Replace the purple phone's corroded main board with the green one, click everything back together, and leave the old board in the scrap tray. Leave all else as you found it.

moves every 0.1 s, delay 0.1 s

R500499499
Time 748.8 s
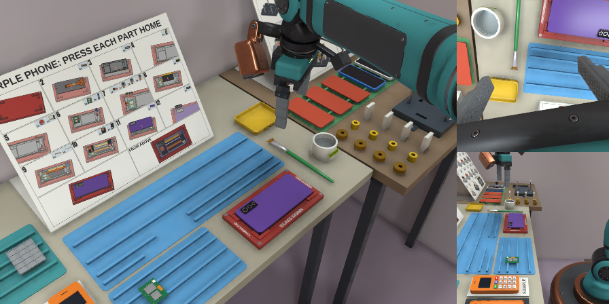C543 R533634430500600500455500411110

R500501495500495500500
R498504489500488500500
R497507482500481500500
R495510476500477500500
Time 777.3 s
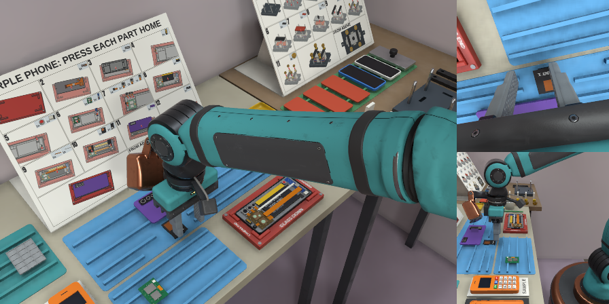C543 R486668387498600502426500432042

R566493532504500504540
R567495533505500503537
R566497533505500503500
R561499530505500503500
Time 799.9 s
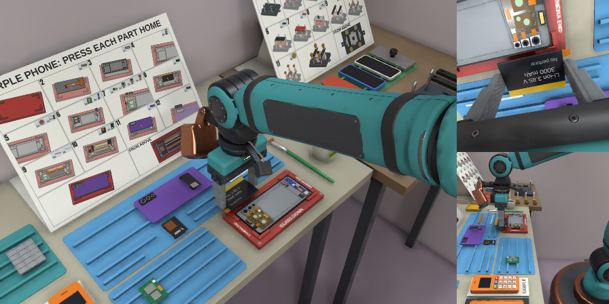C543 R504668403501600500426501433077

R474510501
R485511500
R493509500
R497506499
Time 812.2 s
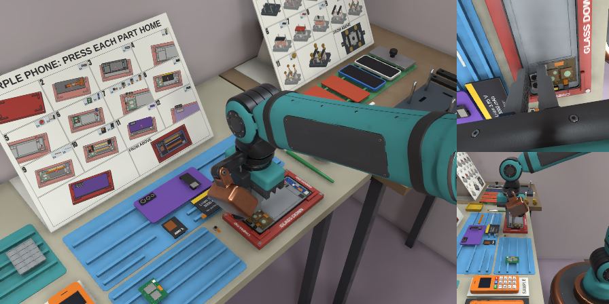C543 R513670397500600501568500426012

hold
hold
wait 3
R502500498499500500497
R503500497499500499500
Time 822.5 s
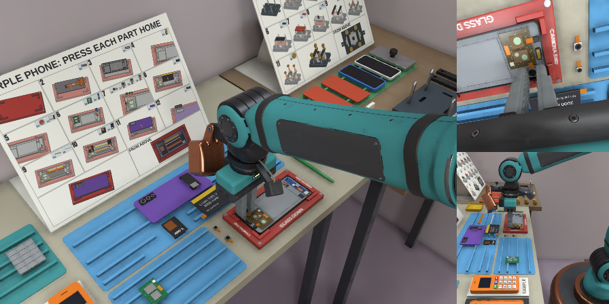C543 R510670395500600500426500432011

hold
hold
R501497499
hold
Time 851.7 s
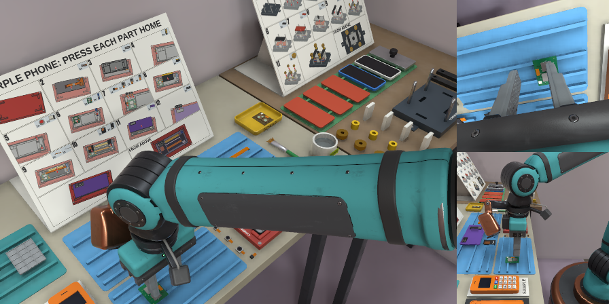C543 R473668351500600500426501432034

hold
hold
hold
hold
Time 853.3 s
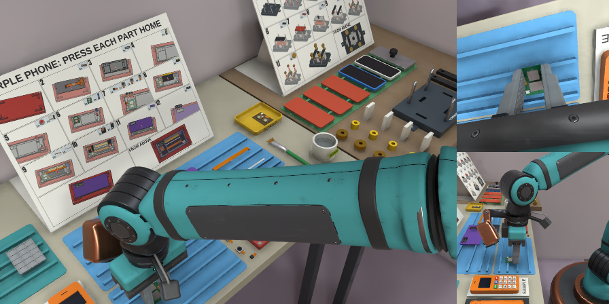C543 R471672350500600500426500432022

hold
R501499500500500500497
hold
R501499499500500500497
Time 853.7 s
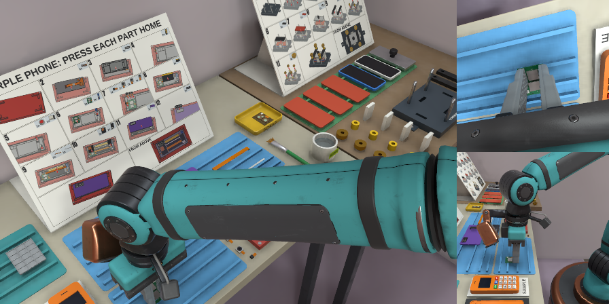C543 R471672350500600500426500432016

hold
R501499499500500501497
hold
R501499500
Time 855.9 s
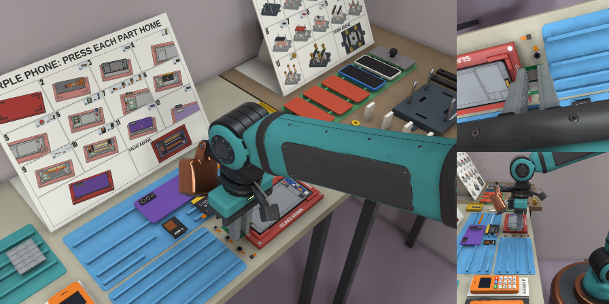C543 R510667381499600499426499433013

R531503524
R520504516
R513504510
R507503505501500500500
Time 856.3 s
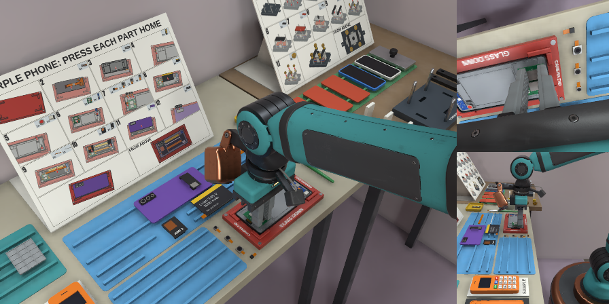C543 R518668387500600500426499433013

hold
hold
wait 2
R501501499503500500497
R501502499505500500497
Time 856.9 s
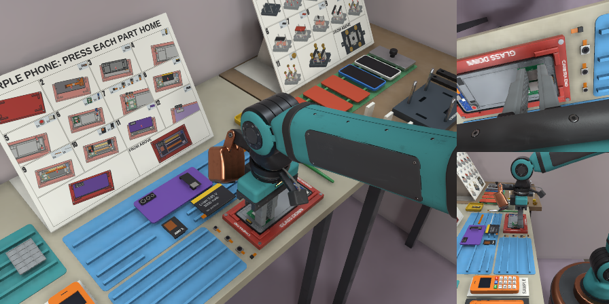C543 R519669388500600500426500433013

R501503499505500500497
R501503499503500500497
hold
hold
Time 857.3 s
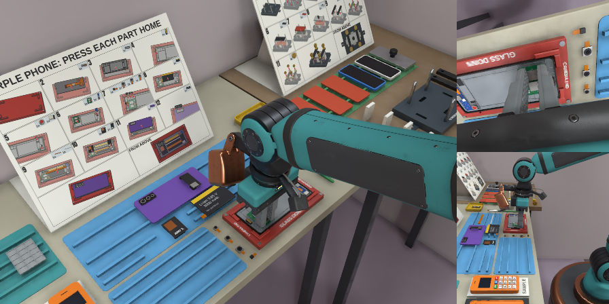C543 R519670388500600505426503433013

R500499498
R500499496
R500499495
R501500495
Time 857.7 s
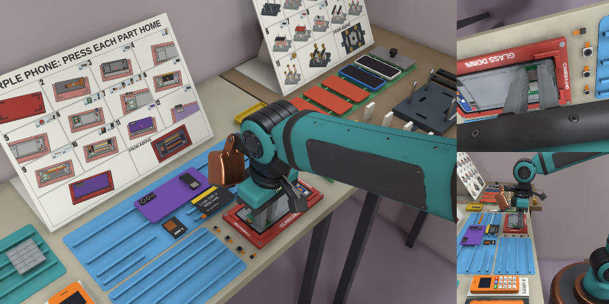C543 R519670388500600505426503433013

R501500496498500500500
R501501497495500500500
R501502499
R501502500
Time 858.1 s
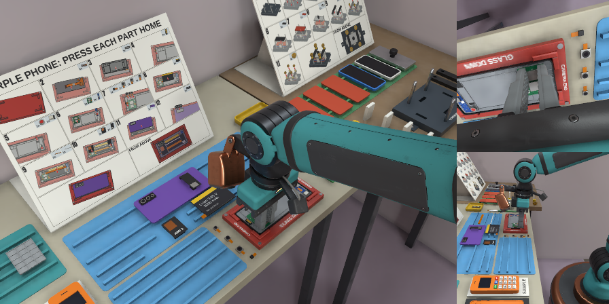C543 R519670387499600503426502433013

hold
hold
hold
R501500500500500500510
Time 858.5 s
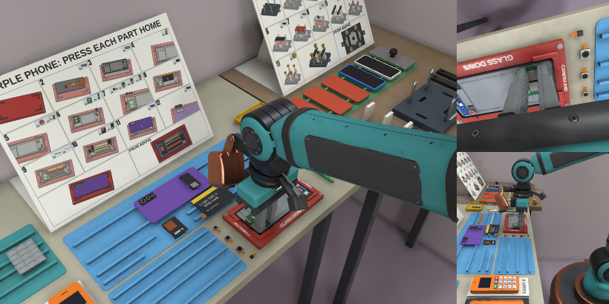C543 R519671387500600501426500433013

R501500500500500500505
hold
hold
R501498500
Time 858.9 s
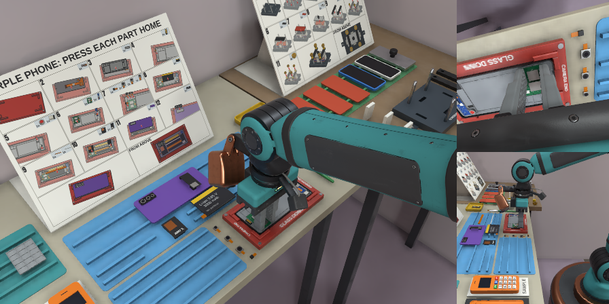C543 R519671388500600501426500433018

R500495499
R499491495
R497487488
R494487477
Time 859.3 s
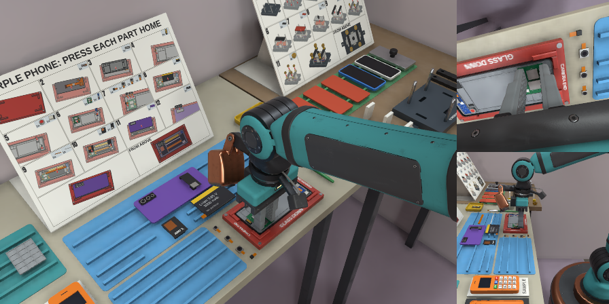C543 R518669387500600500426500433018

R489490464
R487496458500500500496
R488501459
R491505468
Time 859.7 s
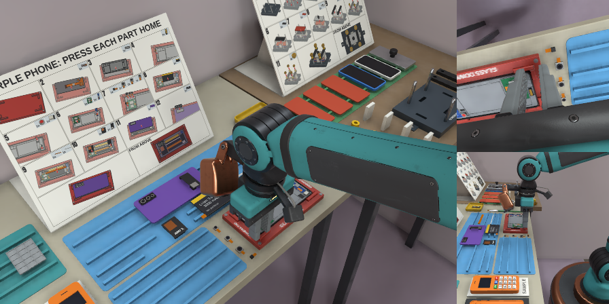C543 R515667376500600501426501433014

R494509478499500500500
R496509487
hold
R500502497
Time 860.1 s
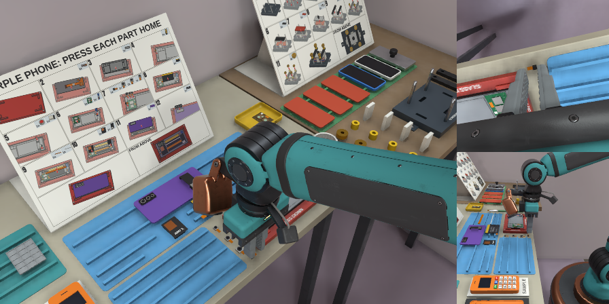C543 R513670370500600500426501433014

hold
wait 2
R501504499
R501508499500501500500
R501511499
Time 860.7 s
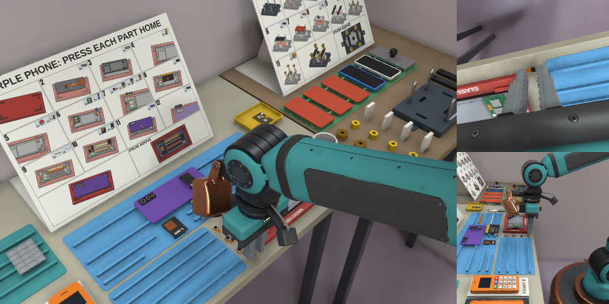C543 R513670370500600500426500433014

R500510500
R500507500
R500504500
R501502500
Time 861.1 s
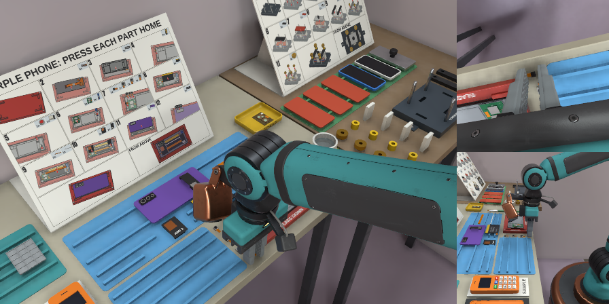C543 R513674370500600500425500433014

hold
hold
R501499499500500501497
R500499499500500501496
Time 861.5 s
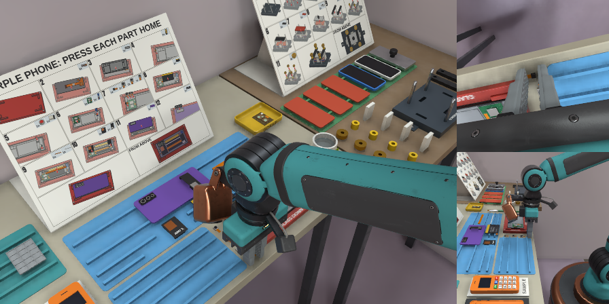C543 R513674370500600500425500433014

R500499499500500500497
hold
R501499500500500500497
R501499500
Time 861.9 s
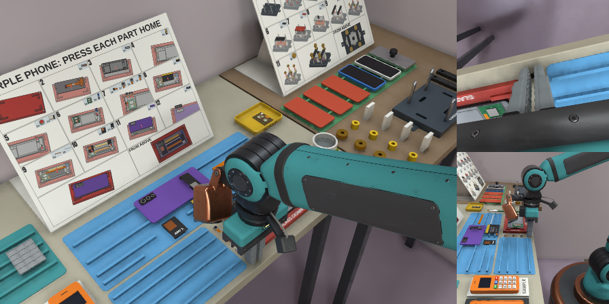C543 R513674370500600500425500433006

hold
hold
R501496499
R501492500500500500508
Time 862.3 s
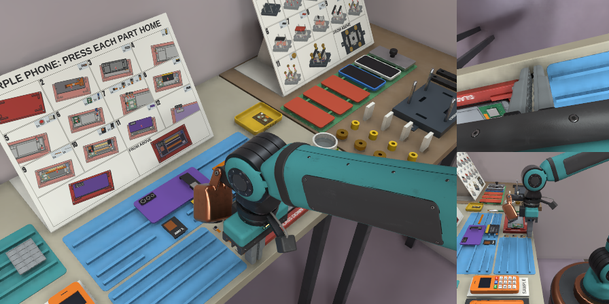C543 R513674370500600500425500433005

R501485503
R502480509
R504479522500500500508
R505483533
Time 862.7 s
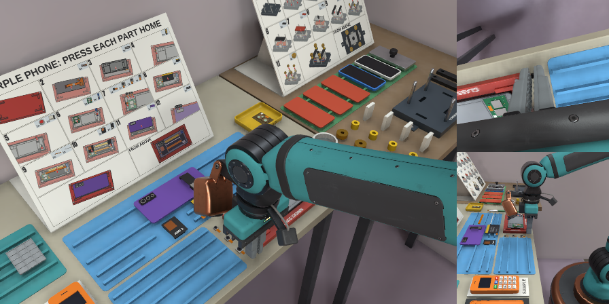C543 R513669372500600500425500433005

R506490536
R505497531500499500500
R504502522
R503504513
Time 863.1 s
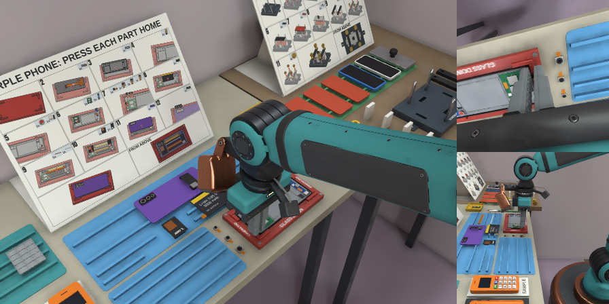C543 R514667382499600499426499433006

R502504507
hold
hold
hold
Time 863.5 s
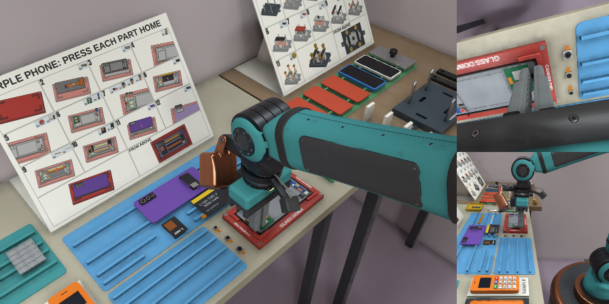C543 R515669384500600500426499433006

hold
R500501499
R500502499
R500503499
R500503499
hold
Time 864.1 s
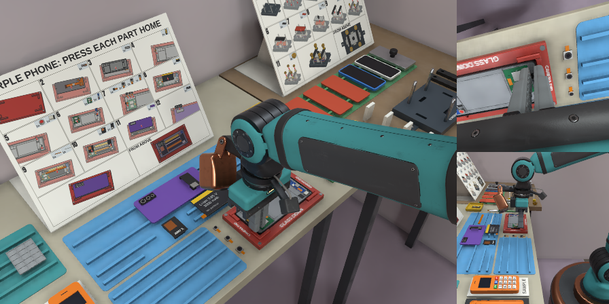C543 R515669384500600500426500433006

R501501499501500500510
R501499499501500500504
hold
R500499500500500500500
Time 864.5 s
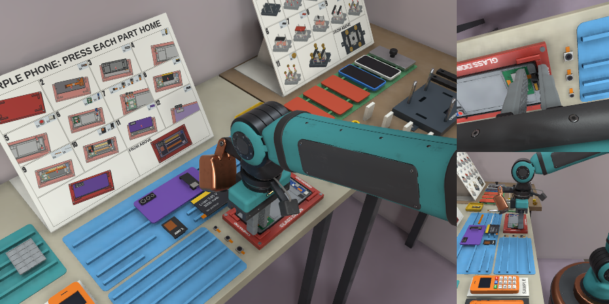C543 R515670384500600500426500433012

R500499500
R500497500
R501495499
R500494499
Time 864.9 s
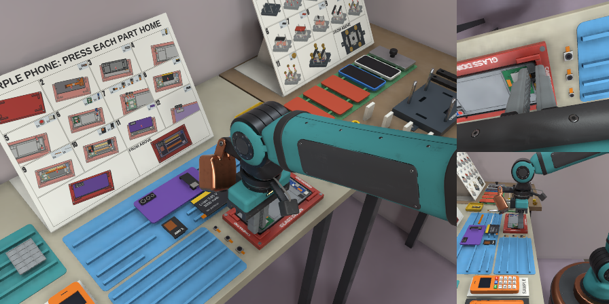C543 R515670384500600500426500433009

R500495498
R499498498
R499500497
R499501498
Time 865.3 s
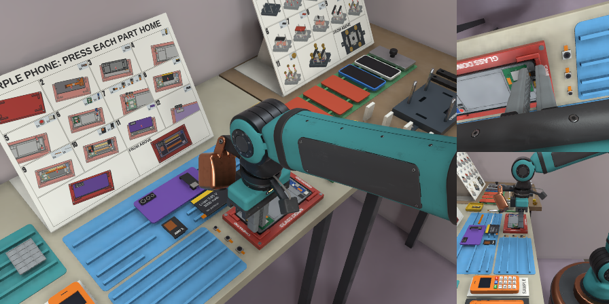C543 R515669384500600500426500433009

hold
hold
R501499499500500500497
hold
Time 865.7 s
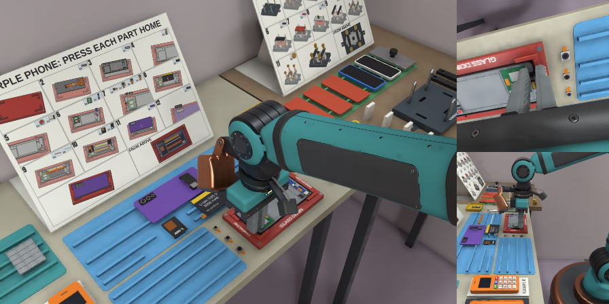C543 R514669384500600500426500433009

R501499499500500500497
hold
hold
R500503500
R500506500
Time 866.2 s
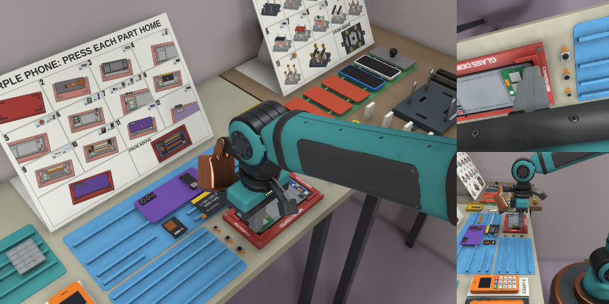C543 R514669383500600500426500433000

R501510500
R501512499
R501513499
R501511499
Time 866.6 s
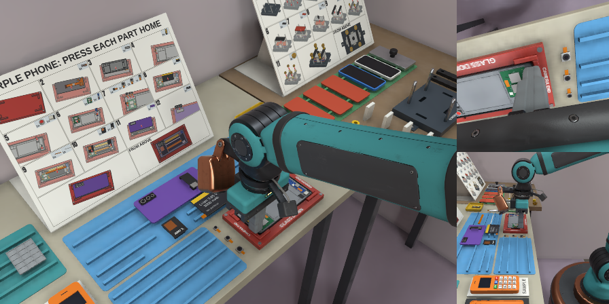C543 R514670384500600501426500433000

R501506499
R501501499
R501500499
hold
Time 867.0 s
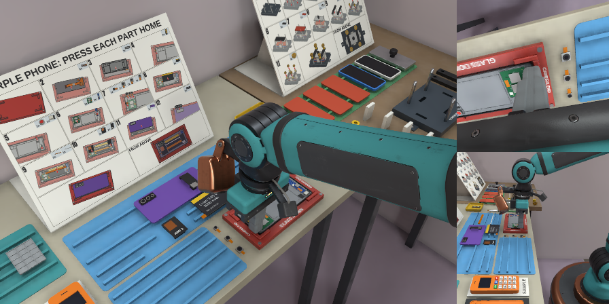C543 R514670384500600501426500433000

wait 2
R500496499
R499492498
R494489492
R488488484
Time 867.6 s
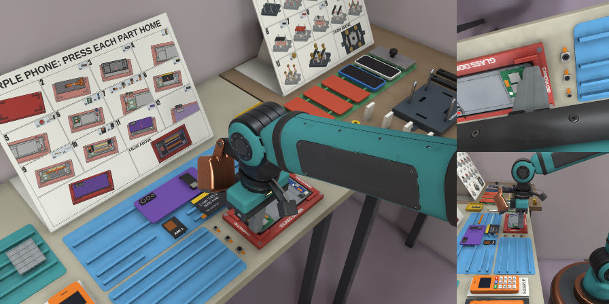C543 R514669383500600500426500433000

R483494478
R481500475500500500520
R484507480
R489510486
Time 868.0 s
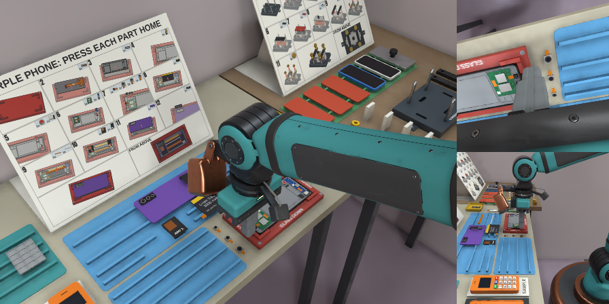C543 R510667378500600500426500433008

R495508492
hold
hold
hold
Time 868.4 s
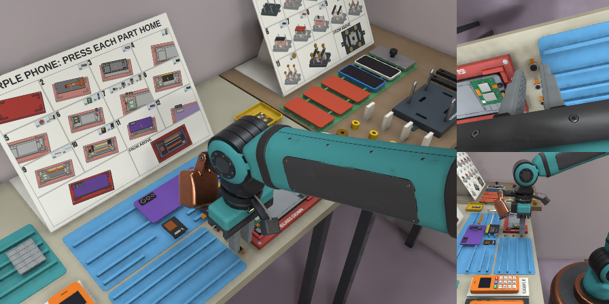C543 R507670375500600500426500433020

R500499500
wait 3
R501504499
R501508499
R500511499
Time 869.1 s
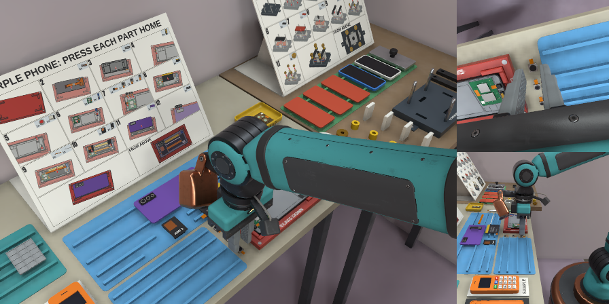C543 R507671375500600500426500433020

R500510500
R500507500
R501505500
hold
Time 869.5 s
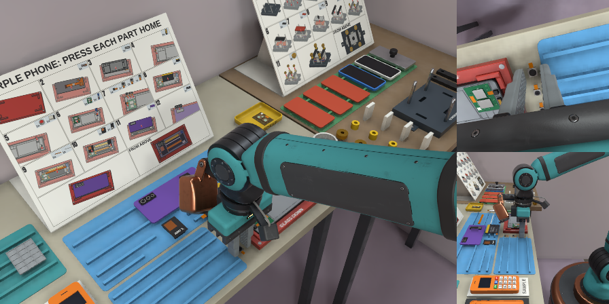C543 R506674375500600500426500433020

hold
hold
R501499499500500500497
R501499499500500500496
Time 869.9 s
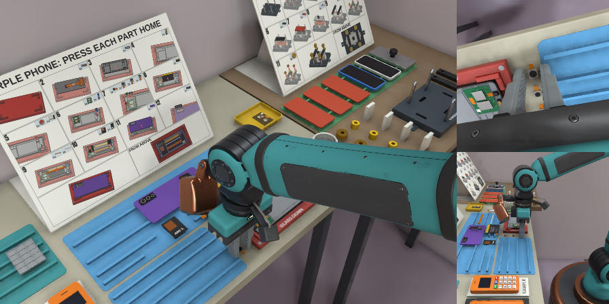C543 R507674375500600500426500433017

R501499499500500500497
hold
R500499500500500500497
hold
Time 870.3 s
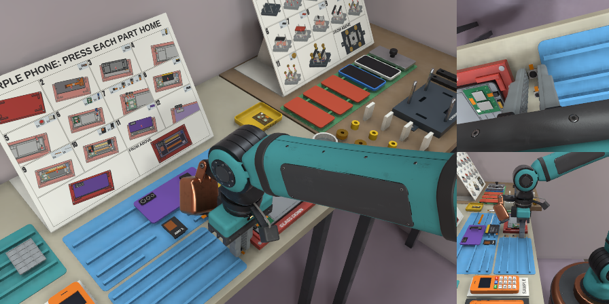C543 R507674375500600500426500433012

R500499500500500500497
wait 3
R501496499
R501493500
R501487502
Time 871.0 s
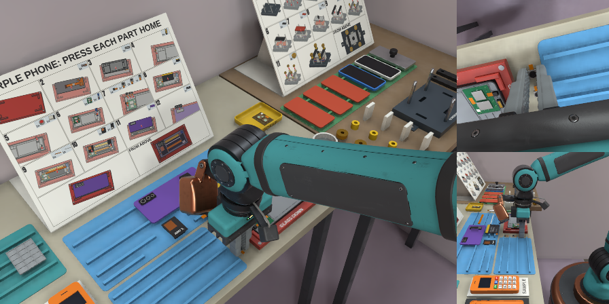C543 R507674375500600500426500433011

R502483507
R504481519
R506481532
R507486541
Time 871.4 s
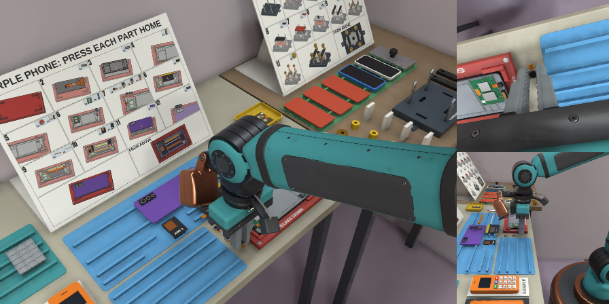C543 R507669378500600500426500433011

R507492542
R506498536
R505501527
R504504518
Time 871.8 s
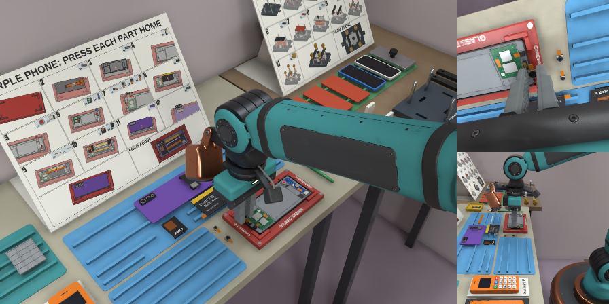C543 R509667390500600500426500433011

R503504510
R502503505
R501502502
hold
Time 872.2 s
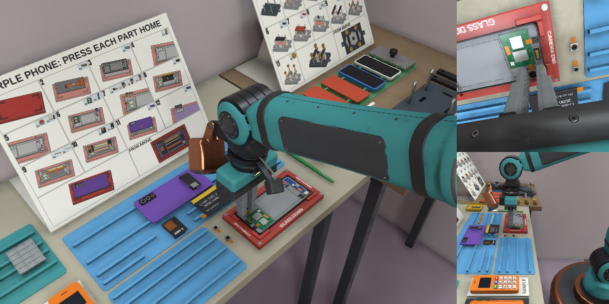C543 R510669394500600500426500433011

hold
hold
R500501499
R501502499
R501503499
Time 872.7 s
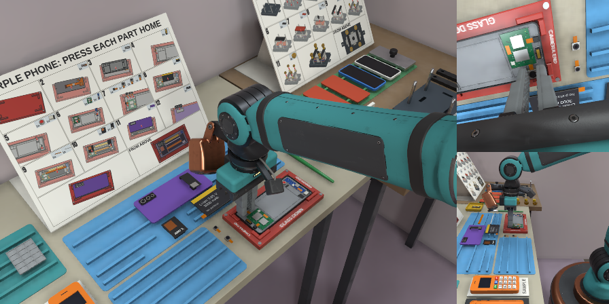C543 R510669394500600500426500433011

R501503499
hold
R500501499500500500506
hold
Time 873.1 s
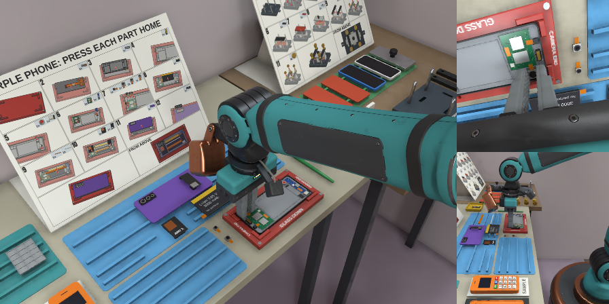C543 R510670394500600500426500433011

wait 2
R501498499
R501496499
R501493499
R501493499
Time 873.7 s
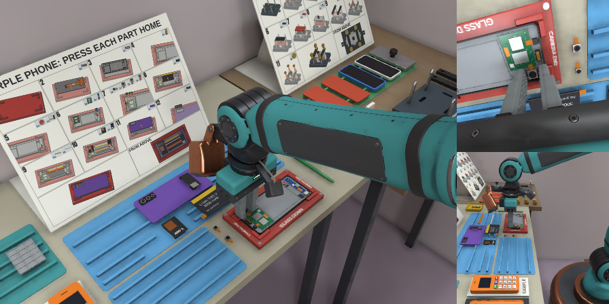C543 R510670394500600500426500433017

R500494500
R500498500
R500500500
hold
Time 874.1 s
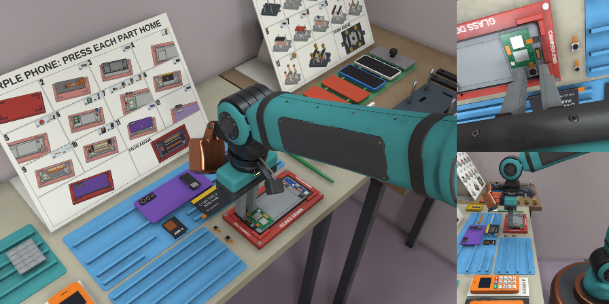C543 R510669394500600500426500433017

R501500499500500500497
hold
R501499499500500500497
hold
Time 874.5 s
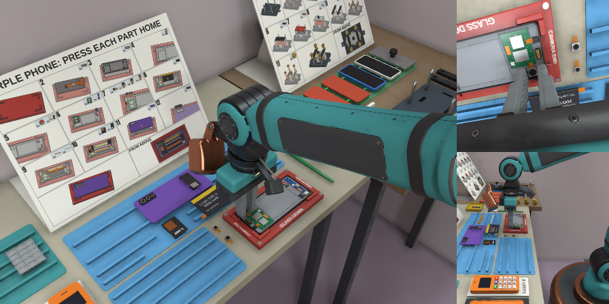C543 R510669394500600500426500433012

R500499499500500500497
hold
R500499499500500500497
hold
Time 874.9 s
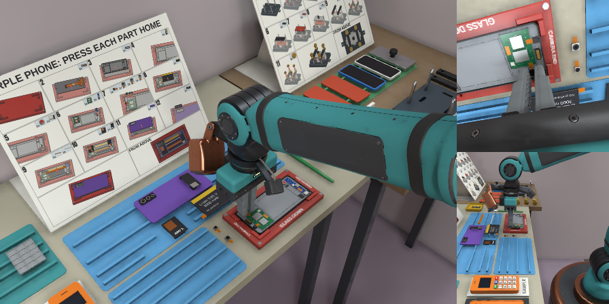C543 R510669394500600500426500433000

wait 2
R501501500
R501504500
R501508500
R501511499
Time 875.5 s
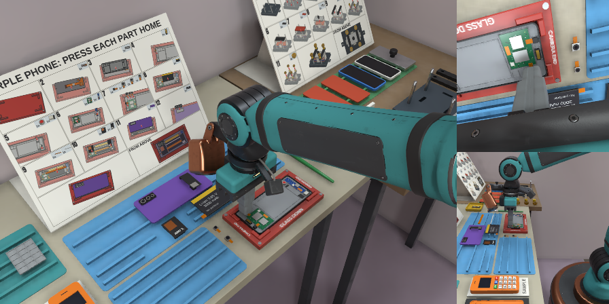C543 R510670394500600500426500433000

R501513499
hold
R501509499500500500500
R501503499
R501500499
